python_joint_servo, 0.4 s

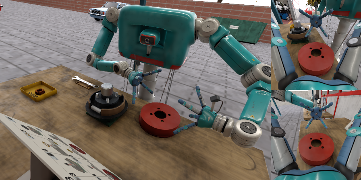R joints 23 20 -60 115 29 -25 137, 319 113 154, 29 94 -16, 63 -32 -71, 126, tips 0 -102 103, 104 0 100, 0 104 100, -103 0 101. L joints 30 60 -46 76 -29 89 -154, 374 280 146, -30 -94 -14, -70 12 70, 126, tips 0 104 100, 103 0 102, 0 -103 102, -102 0 103. Torso joints 492. Base. Camera 872 271 488, -78 -33 -53, -44 89 9
right.servo_j([0.396, 0.349, -1.043, 2.007, 0.499, -0.430, 2.388])
right.gripper.move(0.126)
right.move_thumb(0.000, -0.102, 0.103)
right.move_index(0.104, 0.000, 0.100)
right.move_middle(0.000, 0.104, 0.100)
right.move_ring(-0.103, 0.000, 0.101)
left.servo_j([0.530, 1.049, -0.799, 1.319, -0.504, 1.555, -2.687])
left.gripper.move(0.126)
left.move_thumb(0.000, 0.104, 0.100)
left.move_index(0.103, 0.000, 0.102)
left.move_middle(0.000, -0.103, 0.102)
left.move_ring(-0.102, 0.000, 0.103)
torso.move(0.492)
base.move(0.000, 0.000, 0.000)

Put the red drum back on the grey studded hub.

right.servo_j([0.376, 0.365, -1.088, 1.920, 0.524, -0.212, 2.326])
right.move_thumb(0.000, -0.105, 0.099)
right.move_index(0.105, 0.000, 0.099)
right.move_middle(0.000, 0.105, 0.099)
right.move_ring(-0.105, 0.000, 0.099)
left.servo_j([0.519, 0.991, -0.798, 1.234, -0.465, 1.620, -2.726])
left.move_thumb(0.000, 0.105, 0.100)
left.move_index(0.105, 0.000, 0.098)
left.move_middle(0.000, -0.105, 0.099)
left.move_ring(-0.105, 0.000, 0.098)
